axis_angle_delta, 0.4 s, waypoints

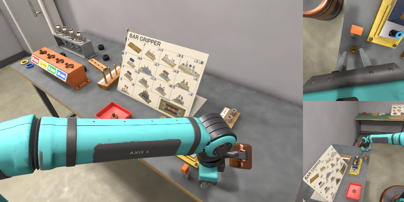R 409 -455 42, 0 0 -100, 98 19 0, 36. Camera 90 -457 666, 66 32 -68, 37 -93 -9

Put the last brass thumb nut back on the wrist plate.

position: 0.0 0.0 -1.9; rotation: 0.96 0.26 -0.14 0.1
